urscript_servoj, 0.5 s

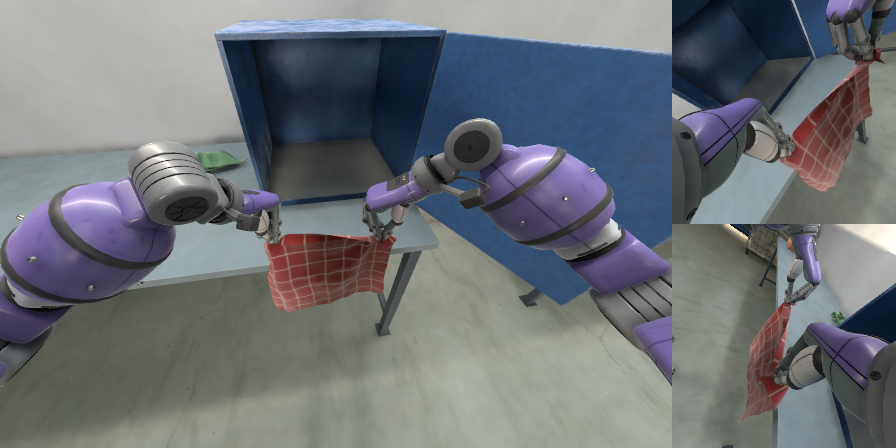R joints 81 41 -45 105 85 -81 -27, 484 -91 965, 0 0 -100, 20 98 0, 0, tips 15 39 125, 21 50 125, 5 49 126, -13 47 122. L joints 72 46 -41 129 46 -90 41, 472 130 967, 0 0 -100, -95 32 0, 0, tips 15 -45 124, 23 -48 125, 4 -50 127, -13 -47 122. Torso joints 422. Base. Head 0 45. Camera 171 0 1306, 71 0 -71, 0 -100 0
servoj([1.4122, 0.7104, -0.7909, 1.8326, 1.4798, -1.4150, -0.4737]) # right
rq_move(255) # right
set_thumb([0.015, 0.039, 0.125]) # right
set_index([0.021, 0.050, 0.125]) # right
set_middle([0.005, 0.049, 0.126]) # right
set_ring([-0.013, 0.047, 0.122]) # right
servoj([1.2518, 0.7988, -0.7233, 2.2518, 0.8108, -1.5763, 0.7134]) # left
rq_move(255) # left
set_thumb([0.015, -0.045, 0.124]) # left
set_index([0.023, -0.048, 0.125]) # left
set_middle([0.004, -0.050, 0.127]) # left
set_ring([-0.013, -0.047, 0.122]) # left
set_torso([0.422])
set_base([0.000, 0.000, 0.0000])
set_head([-0.0005, 0.7841])

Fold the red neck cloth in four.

servoj([1.2734, 0.7546, -0.8049, 1.8381, 1.4049, -1.2995, -0.5179]) # right
set_thumb([0.022, 0.084, 0.097]) # right
set_index([0.017, 0.022, 0.111]) # right
set_middle([0.005, 0.036, 0.117]) # right
servoj([1.1441, 0.6888, -0.8371, 2.2161, 0.4730, -1.6673, 0.9918]) # left
set_thumb([0.017, -0.063, 0.116]) # left
set_index([0.020, -0.037, 0.120]) # left
set_middle([0.004, -0.041, 0.123]) # left
set_base([0.000, 0.000, 0.0002])
